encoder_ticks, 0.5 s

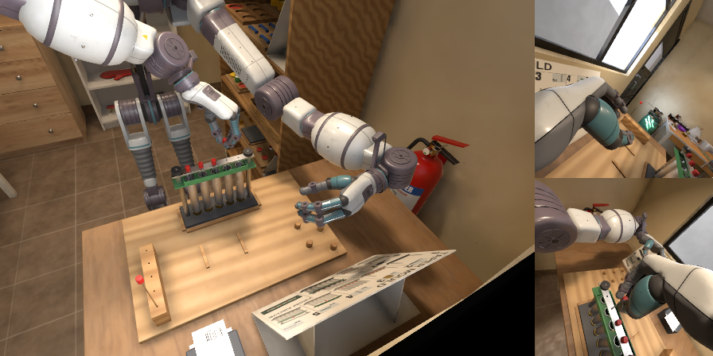R joints 125 16 -123 122 54 -40 83, 509 158 306, 0 3 -100, 71 70 2, 3, tips 21 45 153, 34 66 155, 9 70 155. L joints 59 21 3 42 90 -104 -17, 771 276 275, -52 -78 -35, -80 59 -13, 42, tips 22 -27 153, 30 -89 155, 6 -89 154. Torso joints 561. Base. Camera 1145 -17 807, -63 32 -71, 41 91 4
3469,2236,650,3436,2664,1596,2994,3,21,45,153,34,66,155,9,70,155,2724,2285,2080,2522,3071,864,1856,42,22,-27,153,30,-89,155,6,-89,154,561,0,0,2048

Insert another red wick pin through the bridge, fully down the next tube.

3397,2232,639,3424,2570,1575,3029,0,20,52,151,33,65,154,8,65,153,2725,2285,2081,2525,3072,863,1858,42,22,-26,153,30,-89,155,6,-90,155,560,0,0,2048
